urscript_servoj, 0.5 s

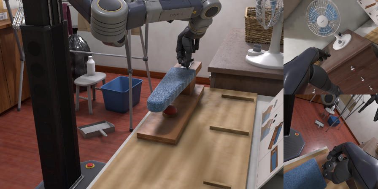R joints 21 66 -77 67 99 -86 -81, 460 -22 145, 0 0 -100, -56 83 0, 30, tips 16 25 124, 24 70 126, 7 70 125, -10 40 65, -21 39 59. L joints 34 3 35 137 52 -103 -40, 323 357 243, 34 0 -94, -94 0 -34, 96, tips 15 12 123, 21 -106 124, 4 -106 125, -13 -107 122, -28 -104 102. Torso joints 639. Base. Camera 705 -1077 477, -33 86 -39, 93 36 -1
servoj([0.3652, 1.1507, -1.3404, 1.1755, 1.7285, -1.5017, -1.4204]) # right
rq_move(176) # right
set_thumb([0.016, 0.025, 0.124]) # right
set_index([0.024, 0.070, 0.126]) # right
set_middle([0.007, 0.070, 0.125]) # right
set_ring([-0.010, 0.040, 0.065]) # right
set_little([-0.021, 0.039, 0.059]) # right
servoj([0.5916, 0.0512, 0.6115, 2.3870, 0.9052, -1.8039, -0.6942]) # left
rq_move(0) # left
set_thumb([0.015, 0.012, 0.123]) # left
set_index([0.021, -0.106, 0.124]) # left
set_middle([0.004, -0.106, 0.125]) # left
set_ring([-0.013, -0.107, 0.122]) # left
set_little([-0.028, -0.104, 0.102]) # left
set_torso([0.639])
set_base([0.000, 0.000, 0.0000])

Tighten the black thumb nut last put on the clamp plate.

servoj([0.0923, 1.2675, -1.3863, 0.8446, 1.7850, -1.8289, -2.0607]) # right
rq_move(169) # right
set_thumb([0.015, 0.023, 0.124]) # right
set_index([0.024, 0.071, 0.126]) # right
set_ring([-0.010, 0.040, 0.066]) # right
set_little([-0.022, 0.039, 0.058]) # right
servoj([0.5927, 0.0494, 0.6128, 2.3893, 0.9084, -1.8051, -0.6941]) # left
set_base([0.000, 0.000, 0.0003])
